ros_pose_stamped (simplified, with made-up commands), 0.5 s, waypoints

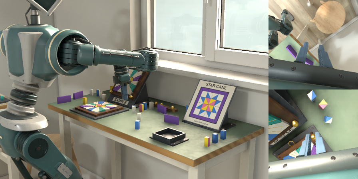R 430 -100 71, 9 -5 -99, -39 -92 1, 13. L 289 398 155, 0 -1 -100, 80 60 -1, 28. Base. Camera -764 -1481 572, 65 72 -25, 74 -68 -2
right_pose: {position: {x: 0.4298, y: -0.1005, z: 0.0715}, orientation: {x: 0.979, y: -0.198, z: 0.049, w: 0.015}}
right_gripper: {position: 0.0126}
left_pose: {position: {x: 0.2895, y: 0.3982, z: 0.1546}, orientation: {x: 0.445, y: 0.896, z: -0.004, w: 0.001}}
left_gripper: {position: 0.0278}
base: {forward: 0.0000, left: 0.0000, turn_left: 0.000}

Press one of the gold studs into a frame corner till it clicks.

right_pose: {position: {x: 0.4182, y: -0.0836, z: 0.0427}, orientation: {x: 0.979, y: -0.198, z: 0.047, w: 0.014}}
right_gripper: {position: 0.0000}
left_pose: {position: {x: 0.2897, y: 0.3982, z: 0.1544}, orientation: {x: 0.445, y: 0.896, z: -0.004, w: 0.001}}
base: {forward: -0.0002, left: 0.0000, turn_left: 0.000}
